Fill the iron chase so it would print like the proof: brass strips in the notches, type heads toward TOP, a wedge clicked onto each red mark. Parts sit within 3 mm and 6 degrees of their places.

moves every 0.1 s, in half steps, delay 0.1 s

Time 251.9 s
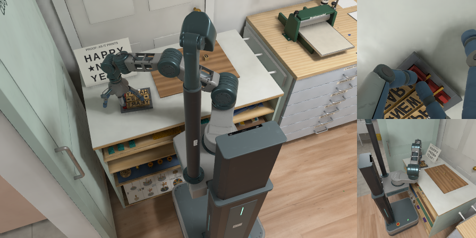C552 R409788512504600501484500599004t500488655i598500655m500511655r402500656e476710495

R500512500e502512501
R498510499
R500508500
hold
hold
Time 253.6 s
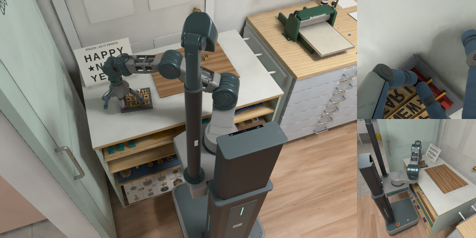C552 R409791512503600501484500599004t500488654i598500655m500512654r402500656e476712496

R500506500
R498502499
R498498499
R498496499
R498492499
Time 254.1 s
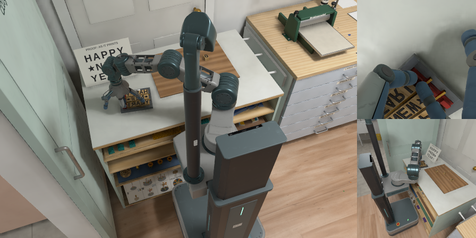C552 R409791512504600501484500599004t500488655i598500655m500511655r402500656e476712496

R500490500i499500501r501500500
R500488500m500494497
Rm500497499
R500498500t500498504i527500482m500504505r473500482
hold
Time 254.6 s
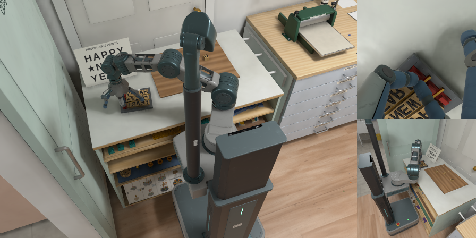C552 R409789512504600501484500599000t500490655i602500653m500508654r398500653e476711495

Rt500500502m500502503
Rt500505500m500497501
R500496500t500488500m500513500
R500486500t500474500m500526500
R504478504t500470500m500536500
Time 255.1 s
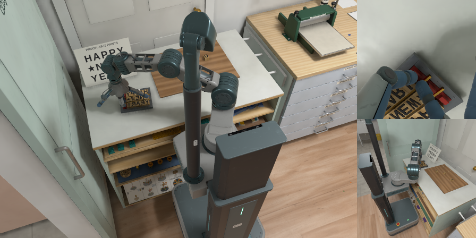C552 R409788512504600501484500599023t500478658i624500638m500520658r376500638e476710495

R512474511t500464500m500539500
R528472525499500502500t500461500m500540500
R543472540t500459499m500540499
R548480547500500504500t500465500m500537500
R545496543m500526499
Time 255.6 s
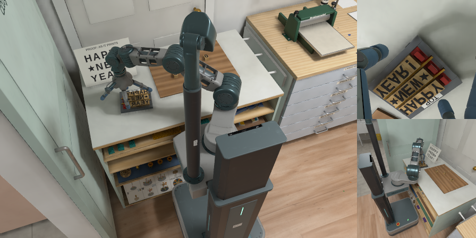C552 R417781520502600500483500599142t500418658i624500638m500579659r376500638e484705498

R537508534499500502500t500488499
R522512522499500502500
R512510513
Re508510502
R502502501
